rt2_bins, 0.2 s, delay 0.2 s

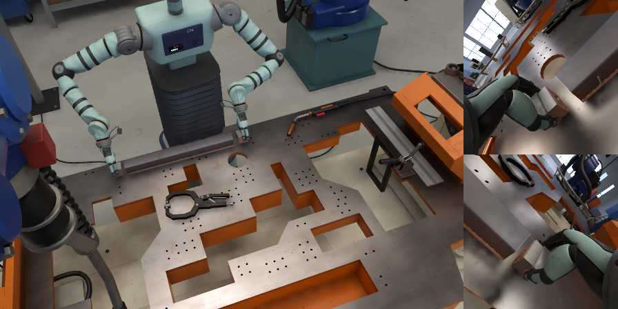R 404 -468 37, 0 0 -100, 100 -9 0, 42, tips 14 12 105, 16 66 105, 4 67 105. L 459 123 37, 0 -1 -100, -100 9 0, 42, tips 12 -11 104, 16 -66 105, 2 -66 105. Base. Camera 1731 -369 1435, -63 21 -75, 39 92 -6

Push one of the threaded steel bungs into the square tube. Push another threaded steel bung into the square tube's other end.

0 129 130 127 132 128 130 168 127 127 128 128 128 128 128 128 128 128 124 128 124 129 130 168 128 128 128 128 128 128 128 128 128 128 128 128
